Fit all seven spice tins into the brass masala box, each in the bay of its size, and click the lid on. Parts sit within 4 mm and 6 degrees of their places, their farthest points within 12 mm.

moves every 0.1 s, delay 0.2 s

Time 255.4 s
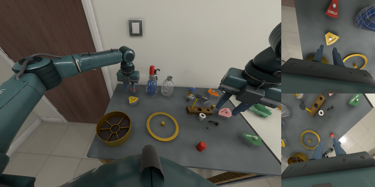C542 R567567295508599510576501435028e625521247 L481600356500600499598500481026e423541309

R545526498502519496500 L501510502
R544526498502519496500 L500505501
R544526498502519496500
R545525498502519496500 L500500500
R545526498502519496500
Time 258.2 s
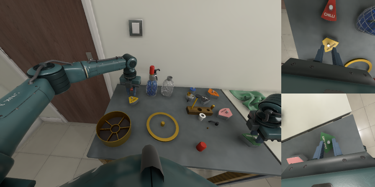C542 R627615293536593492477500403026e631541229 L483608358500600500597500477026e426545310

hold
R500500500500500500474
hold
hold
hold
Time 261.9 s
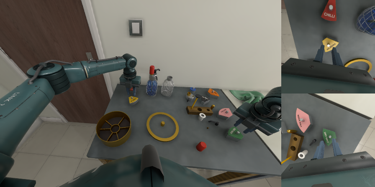C542 R609605300521597513552500414026e631540227 L483608358500600500597500477026e426545310

R500505499499496501500
hold
hold
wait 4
R502505500
R503511500
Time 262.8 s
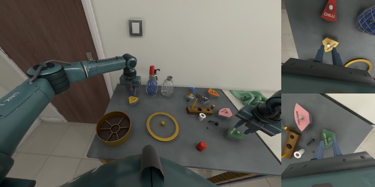C542 R611608300517598513559500419026e632541225 L483608358500600500597500477026e426545310

R503516500
R501517500
R501515500
R500511500
R500506500
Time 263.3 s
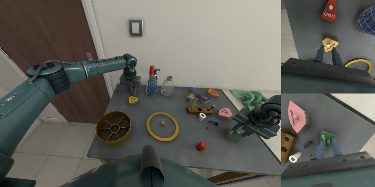C542 R612614300517598512559500419026e632541226 L483608358500600500597500477026e426545310

hold
hold
R500500500500499500474
hold
R500500500500500500500
hold
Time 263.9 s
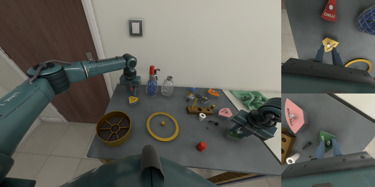C542 R612617300517598513560500420021e631541226 L483608358500600500597500477026e426545310

hold
hold
R500495500500499500500
R499490500500498500500
R496481500500494500500
R490473500500489500500
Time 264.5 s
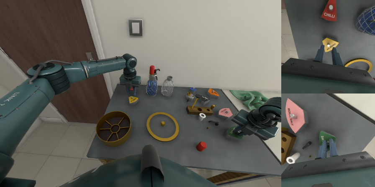C542 R612615300517598513560500420010e631541226 L483608358500600500597500477026e426545310

R478470500500487500500
R467472501500487500500
R458479501500487500500
R452485501500487500500
R449491501500487500500e496484533 Le500500501
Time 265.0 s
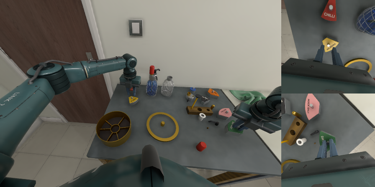C542 R601602300514598516575500434010e632541226 L483608358500600500597500477026e426545310

R449494501499487500500
R450495501500488500500
R449498501500488500500
R449498501500487500500
R448499501500487500500
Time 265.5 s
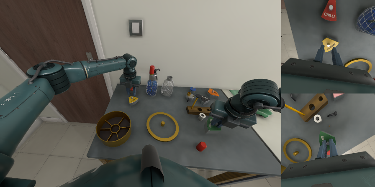C542 R573598301510598518588500453010e629533244 L483608358500600500597500477026e426545310

R448499501500487501500e472486547
R449499501500487501500
R450498502500487500500
R449499502500487500500
R448499501500487500500
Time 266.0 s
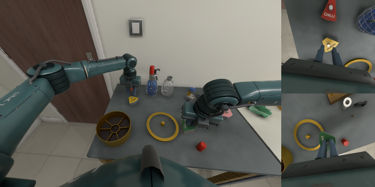C542 R546597301505598520597500476010e616526269 L483608358500600500597500477026e426545310

R449499501500488501500e457493533
R449500501500487501500
R449500502500487500500
R448500501500487500500
R448499501500487500500
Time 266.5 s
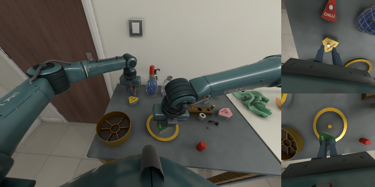C542 R518597301500598520600500500010e593522289 L483608358500600500597500477026e426545310

R449499501501487501500
R449500501500488501500
R449500502500488500500
R449500502500487500500
R449500501500487501500
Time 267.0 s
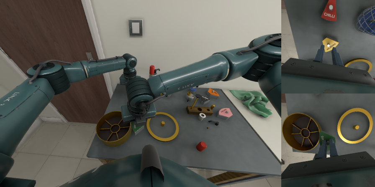C542 R490597302496598520597500523010e568524299 L483607358500600500597500477026e426545310

R450500501500487501500
R454501501500487500500
R459502501500487500500
R467502501501487500500
R475502501501488501500
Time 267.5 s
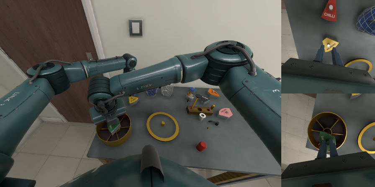C542 R464598302491598518589500546010e544528300 L483608358500600500597500477026e426545310

R484502500500490501500
R491502500500493500500
R496501500
R499500501500499500500
hold
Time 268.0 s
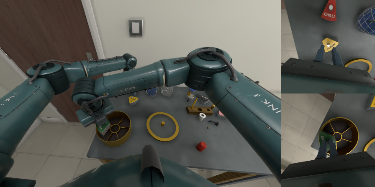C542 R453599302488598517579500561010e535531299 L483608358500600500597500477026e426545310

R500500500
hold
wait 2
R500501497 L501505500
R500502495 L501510501
R500503494500499500500 L501515501
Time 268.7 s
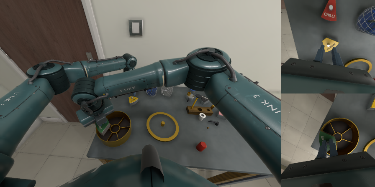C542 R453599302487598516579500561010e535531299 L483608358500600500597500477026e426545310

R500504495 L500517500
R500510497 L500515500
R499517499 L500510500500500499474
R498520499 L500505500
R498520499 L500501500500500500500
